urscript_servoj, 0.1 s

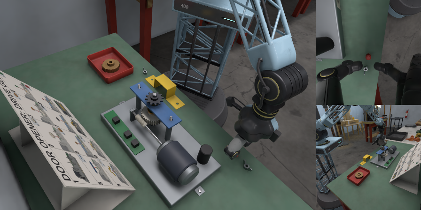R joints -6 51 37 93 -38 49 -97, 682 370 47, 0 0 -100, -91 42 0, 28, tips 0 -27 158, 30 122 160, 0 24 160, -30 124 157. Torso joints 496. Camera 1167 286 676, -61 -26 -75, -46 89 7
servoj([-0.1024, 0.8947, 0.6434, 1.6260, -0.6681, 0.8502, -1.6869])
rq_move(208)
set_thumb([0.000, -0.027, 0.158])
set_index([0.030, 0.122, 0.160])
set_middle([0.000, 0.024, 0.160])
set_ring([-0.030, 0.124, 0.157])
set_torso([0.496])

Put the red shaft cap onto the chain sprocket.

servoj([-0.0966, 0.9096, 0.6498, 1.6312, -0.6901, 0.8413, -1.6720])
set_thumb([0.000, -0.028, 0.158])
set_index([0.030, 0.126, 0.156])
